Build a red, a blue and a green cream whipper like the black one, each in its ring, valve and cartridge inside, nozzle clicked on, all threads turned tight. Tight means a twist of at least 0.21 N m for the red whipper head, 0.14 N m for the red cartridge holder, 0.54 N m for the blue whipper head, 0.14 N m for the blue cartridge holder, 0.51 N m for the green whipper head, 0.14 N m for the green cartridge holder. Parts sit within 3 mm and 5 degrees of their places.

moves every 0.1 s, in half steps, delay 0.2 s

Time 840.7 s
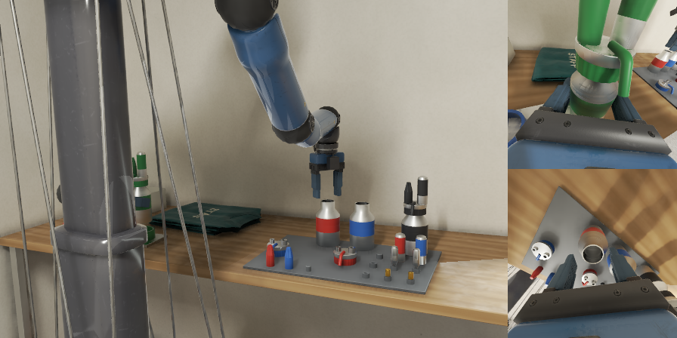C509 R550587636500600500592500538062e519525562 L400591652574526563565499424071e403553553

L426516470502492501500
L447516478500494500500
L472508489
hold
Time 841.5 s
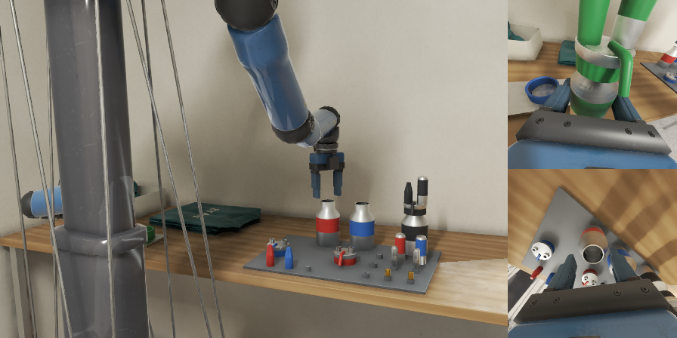C509 R550587636500600500592500538062e519525562 L382595645568526568571500429071e400553557

R501504498500484500500 L512496513
R501510498500472500500 L529496531
R501520498500476500500 L544496544
R501530498500484500500 L553494552
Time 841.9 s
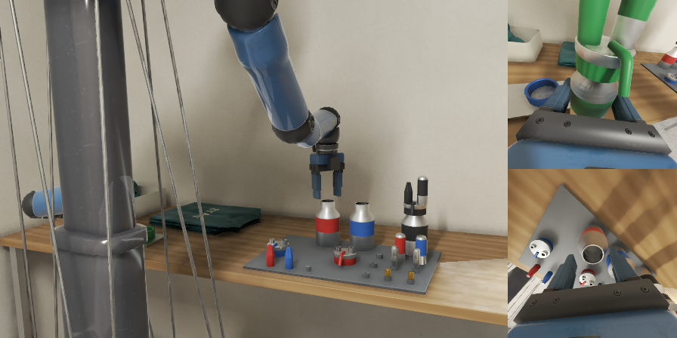C509 R550588635500600500588500548062e520525562 L385595648568526568571500429071e401553557

R501532498 L556492554
R501524498 L553490555
R501512498 L543496545
L532506533
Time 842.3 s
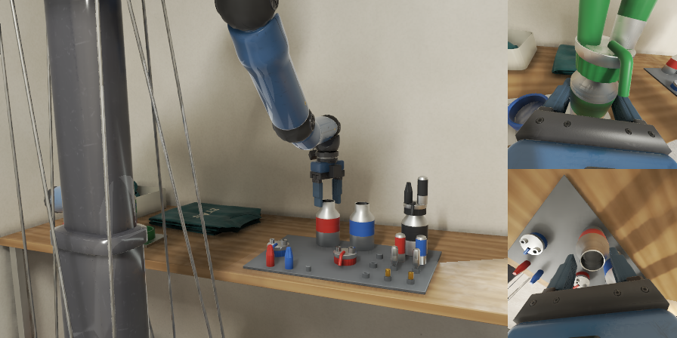C509 R550594635500600500584500554062e520524562 L397594660568526568571500429071e400553557

L523510523
L515512516
L511512509
L506508505
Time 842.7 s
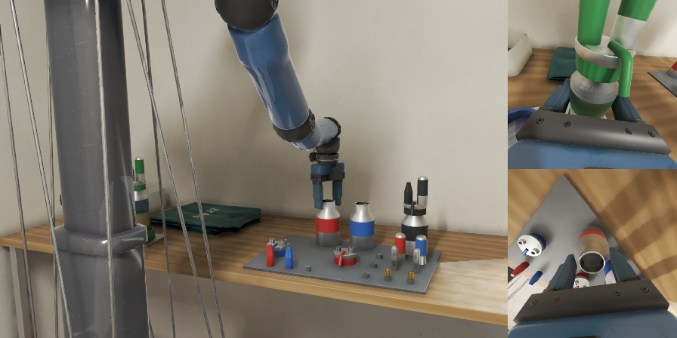C509 R550595635500600500584500554062e520524562 L403596665568526568571500429071e399553560

L503512503
L500520500
R498500499 L498526499
L498528499
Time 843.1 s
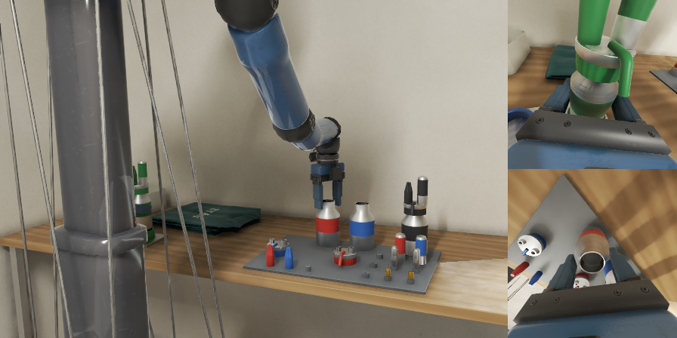C509 R550595635500600500584500554062e520524562 L404600666568526568571500429071e398553562

L500524500
L500520500
L500514497
L500508497
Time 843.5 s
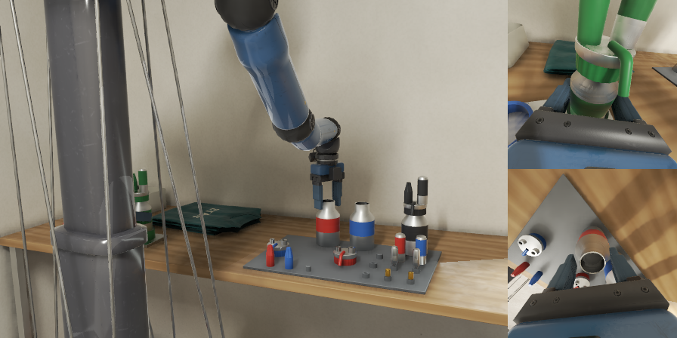C509 R550595635500600500584500554062e520524562 L404606666568526568571500429071e397553564

L500504500
L500500500
hold
hold
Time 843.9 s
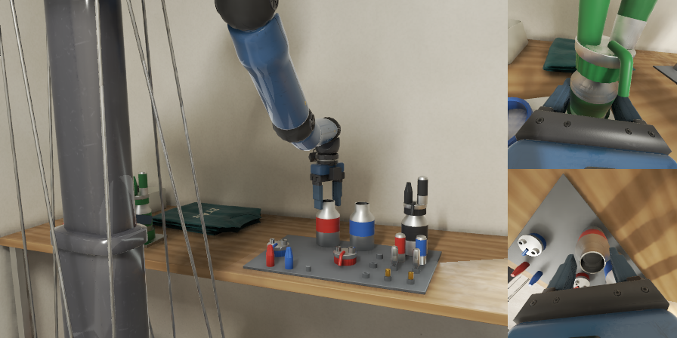C509 R550595635500600500584500554062e520524562 L404607666568526568571500429071e397553565

hold
hold
R502500501
hold
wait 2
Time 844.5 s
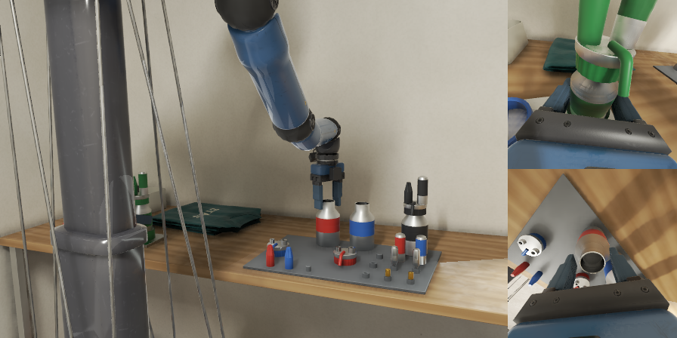C509 R550595635500600500584500554062e520524562 L404607666568526568571500429071e397553565

L500498500
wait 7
R500498500500500500468 L500500500500500500523
hold
hold
hold
hold
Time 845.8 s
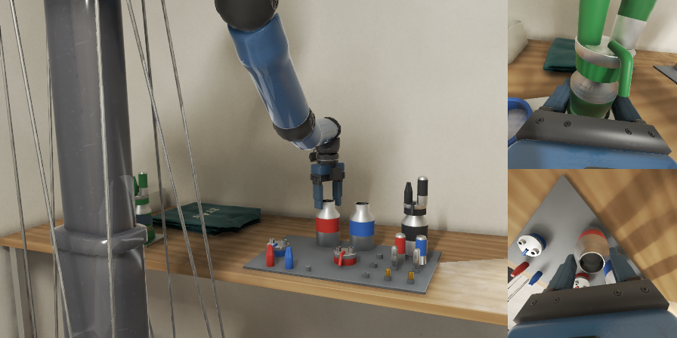C509 R550595635500600500584500554061e520524563 L404607666569526568571500429078e397553565

hold
R498498499 L498498496
R497484500500496500500 L489496488
R489472504500492500500 L477492477
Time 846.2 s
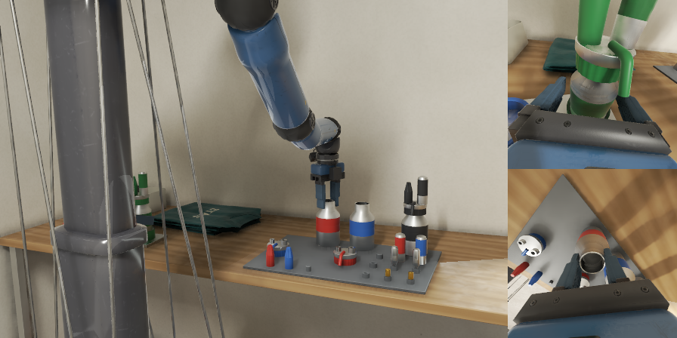C509 R550595635500600500584500554042e520524562 L404607666568526568571500429094e397553565

R465468509500484500500 L463486463
R439474515500476500500 L460472452500502500500
R418484524500470500500 L475434452502512501500
R410496527500468500500 L500398457500522500500
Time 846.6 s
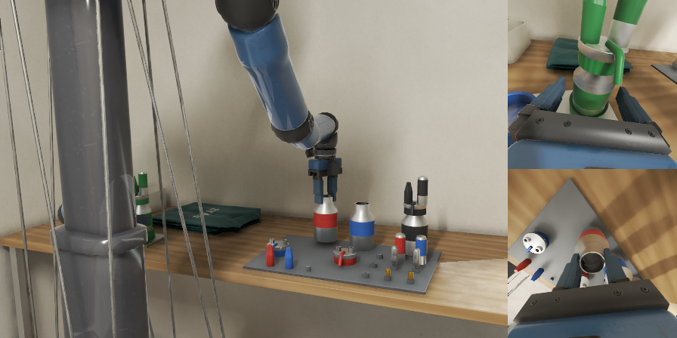C509 R545590637500600500579500561042e516525562 L398605660568526568571500429094e398553561

R421506524500470500500 L517380462500526500500
R439512518502476501500 L529378464500526500500
R460518513502482501500 L539378465501528498500
R476518506500488500500 L552382465501528498500
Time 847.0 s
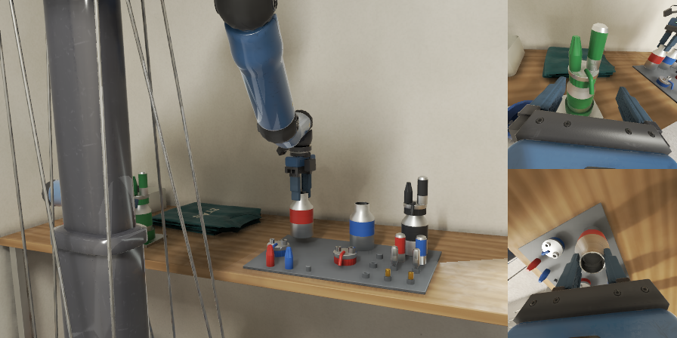C509 R526590643500600500562500579042e509525565 L399580650579527555557500418094e402553555

R490516502 L574402467501528498500
R497514500 L594434471501528498500
L609490481500528497500
L614538491500528497500
